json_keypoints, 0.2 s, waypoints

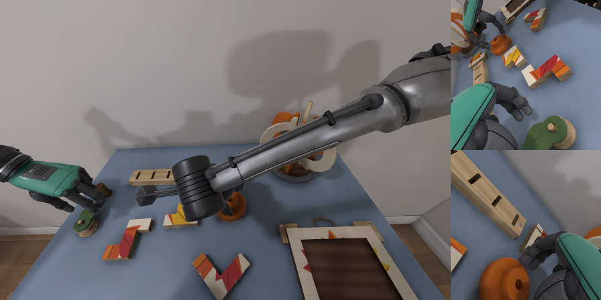R 415 74 48, 3 -22 -97, 99 17 -1, 56, tips 15 12 124, 24 83 126, 6 83 125, -10 40 66, -21 39 59. L 321 417 58, 0 -3 -100, -20 98 -3, 52, tips 15 -13 125, 24 -80 125, 6 -80 125, -10 -41 66, -22 -39 59. Base. Head 12 28. Camera 201 19 410, 71 18 -67, 20 -98 -5
{"right": {"points": [410.7, 100.2, 164.5, 377.0, 67.1, 47.8, 452.3, 80.2, 47.3], "thumb": [14.7, 11.6, 124.2], "index": [23.6, 83.1, 125.6], "middle": [6.0, 82.9, 125.5], "ring": [-9.8, 40.1, 66.1], "little": [-21.4, 38.7, 59.2]}, "left": {"points": [321.2, 420.6, 178.1, 313.8, 452.8, 57.2, 328.5, 382.1, 59.0], "thumb": [15.1, -13.0, 124.8], "index": [24.1, -79.9, 125.3], "middle": [6.1, -80.4, 125.3], "ring": [-9.6, -40.7, 65.7], "little": [-21.6, -39.0, 59.4]}, "base": [0.0, 0.0, 0.000], "head": [0.209, 0.490]}

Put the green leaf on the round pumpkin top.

{"right": {"points": [409.8, 100.0, 156.2, 381.5, 68.0, 39.3, 446.3, 79.2, 39.0], "thumb": [14.7, 17.5, 124.2], "index": [23.6, 78.5, 125.6], "middle": [6.0, 78.6, 125.4], "ring": [-9.9, 40.4, 65.6], "little": [-21.1, 38.6, 59.2]}, "left": {"points": [321.1, 420.5, 178.2, 313.8, 452.9, 57.3, 328.5, 381.9, 59.1], "thumb": [15.1, -12.8, 124.8], "index": [24.1, -80.0, 125.3], "middle": [6.1, -80.8, 125.2], "ring": [-9.6, -40.6, 65.3], "little": [-21.5, -39.0, 59.5]}, "base": [-0.2, 0.0, 0.000]}
